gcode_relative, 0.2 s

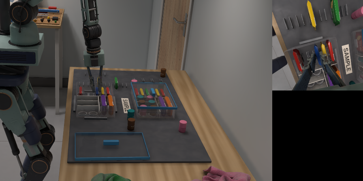R 368 -70 64, 11 0 -99, 99 2 11, 18. Base. Camera 298 -1783 822, 14 90 -41, 99 -12 8

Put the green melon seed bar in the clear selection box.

G91 G1 X0.3 Y-0.1 Z19.7 A0.0 B0.0 C0.0 S28.6
